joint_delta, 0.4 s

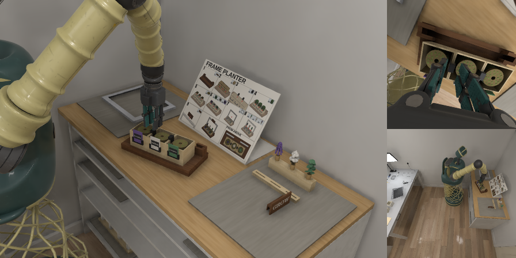R joints 141 3 43 119 -44 -41 30, 554 85 141, 0 0 -100, 65 -76 -1, 29. Torso joints 629. Base. Camera 260 -1173 915, 29 80 -53, 95 -32 4

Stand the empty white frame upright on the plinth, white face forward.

R504506505498505489496500 B500500500
